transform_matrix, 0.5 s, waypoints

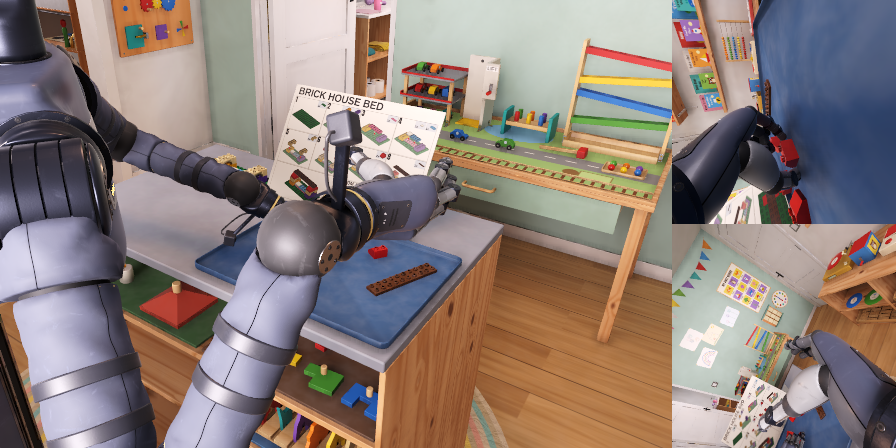R 443 -242 1174, 40 92 3, 90 -39 -19, 96, tips 15 -12 123, 21 106 124, 4 106 125, -13 107 122, -28 104 102. L 534 186 798, 75 16 -64, -21 98 0, 29, tips 15 -16 124, 15 -78 126, 6 -43 75, -10 -41 66, -22 -39 59. Base. Camera 123 -782 1421, 36 80 -47, 92 -40 2
right matrix: 0.164 0.902 0.399 0.443 -0.100 -0.387 0.917 -0.242 0.981 -0.190 0.027 1.174; gripper: 0.096; thumb: 0.015 -0.012 0.123; index: 0.021 0.106 0.124; middle: 0.004 0.106 0.125; ring: -0.013 0.107 0.122; little: -0.028 0.104 0.102
left matrix: -0.629 -0.210 0.749 0.534 -0.135 0.978 0.160 0.186 -0.766 0.000 -0.643 0.798; gripper: 0.029; thumb: 0.015 -0.016 0.124; index: 0.015 -0.078 0.126; middle: 0.006 -0.043 0.075; ring: -0.010 -0.041 0.066; little: -0.022 -0.039 0.059
base: 0.000 0.000 0.000

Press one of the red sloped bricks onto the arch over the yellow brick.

right matrix: 0.164 0.902 0.399 0.443 -0.101 -0.387 0.917 -0.242 0.981 -0.191 0.027 1.174
left matrix: -0.629 -0.210 0.748 0.534 -0.135 0.978 0.161 0.186 -0.765 0.000 -0.644 0.798; gripper: 0.000; thumb: 0.015 -0.034 0.125; index: 0.015 -0.059 0.126; middle: 0.006 -0.043 0.074; ring: -0.010 -0.041 0.065; little: -0.021 -0.039 0.059
